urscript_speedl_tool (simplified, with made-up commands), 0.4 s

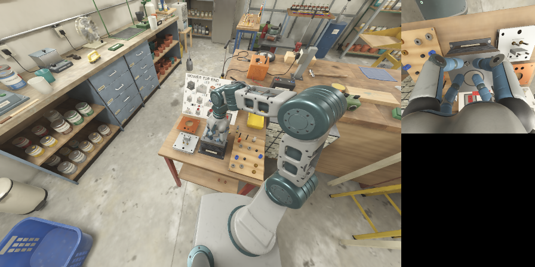R 83 585 428, 0 100 0, -35 0 94, 34, tips 0 -27 157, 26 0 157, 0 26 158, -26 0 157. Base. Camera 749, 0 80 60, 100 0 0

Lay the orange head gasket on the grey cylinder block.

speedl(in_tool([0.038, 0.122, -0.091, -0.01, 0.00, 0.28]), a=5)
rq_move(163)
set_thumb([0.000, -0.022, 0.000])
set_index([0.023, 0.000, 0.000])
set_middle([0.000, 0.022, 0.000])
set_ring([-0.023, 0.000, 0.000])
set_base([0.000, 0.000, 0.000])
